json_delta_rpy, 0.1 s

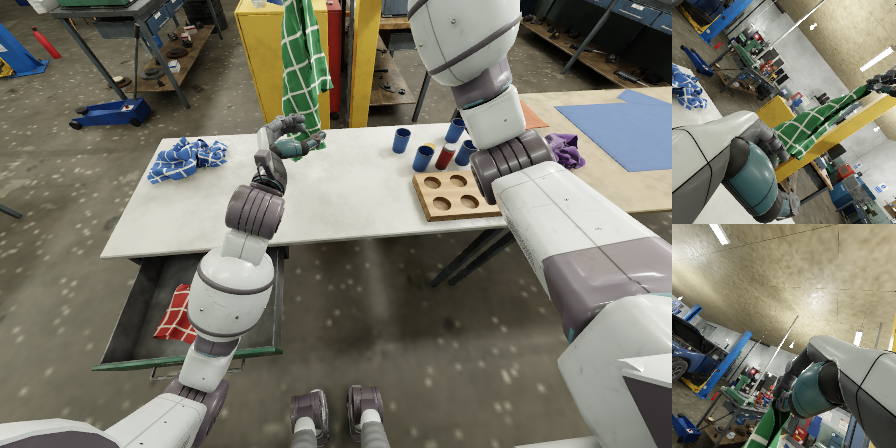R 889 10 1428, 65 54 -54, 41 35 84, 0, tips 20 55 153, 33 64 154, 5 64 156. L 659 16 1125, 64 -77 -8, -77 -64 1, 51, tips 21 -22 153, 30 -93 155, 6 -93 154. Base. Camera 179 -6 1444, 55 -5 -84, -9 -100 0

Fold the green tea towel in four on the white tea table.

{"right": {"position": {"x": -5.7, "y": -2.0, "z": -10.0}, "rotation": {"roll": -0.2, "pitch": 0.2, "yaw": 0.0}}, "left": {"position": {"x": -4.5, "y": -0.3, "z": -8.3}, "rotation": {"roll": 0.7, "pitch": 0.2, "yaw": 1.5}}}
